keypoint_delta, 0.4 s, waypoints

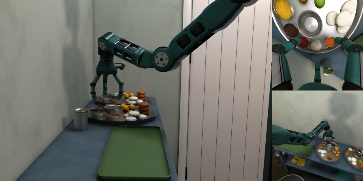R -129 209 1241, 0 100 1, 20 1 -98, 105, tips 0 -61 152, 52 30 153, -53 31 152. Base. Camera 323, 0 15 99, 100 -1 0

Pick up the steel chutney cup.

R419500356468500482531499515t500500500i500500500m500500500 B500500500
